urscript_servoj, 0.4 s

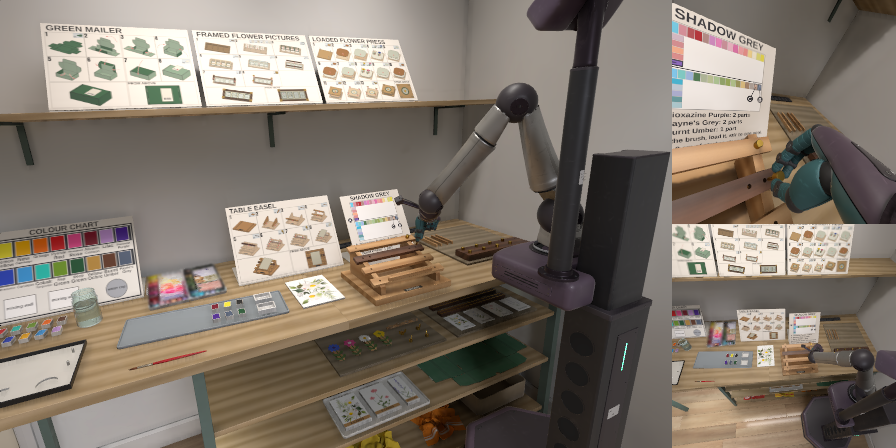R joints -73 27 -25 118 -60 48 146, 435 214 153, 32 0 -95, 68 -70 23, 6, tips 15 32 124, 24 53 125, 7 54 125, -10 43 56, -22 42 51. Torso joints 690. Base. Camera -626 992 580, 88 -38 -27, -40 -91 -4
servoj([-1.2782, 0.4785, -0.4397, 2.0643, -1.0460, 0.8385, 2.5533])
rq_move(239)
set_thumb([0.015, 0.032, 0.124])
set_index([0.024, 0.053, 0.125])
set_middle([0.007, 0.054, 0.125])
set_ring([-0.010, 0.043, 0.056])
set_little([-0.022, 0.042, 0.051])
set_torso([0.690])
set_base([0.000, 0.000, 0.0000])

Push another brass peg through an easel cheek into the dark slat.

servoj([-1.2674, 0.5210, -0.4442, 2.0589, -1.0610, 0.8051, 2.5830])
rq_move(255)
set_thumb([0.015, 0.041, 0.121])
set_index([0.023, 0.050, 0.124])
set_middle([0.006, 0.048, 0.122])
set_ring([-0.011, 0.043, 0.056])
set_little([-0.021, 0.042, 0.051])
set_base([0.000, 0.000, 0.0001])
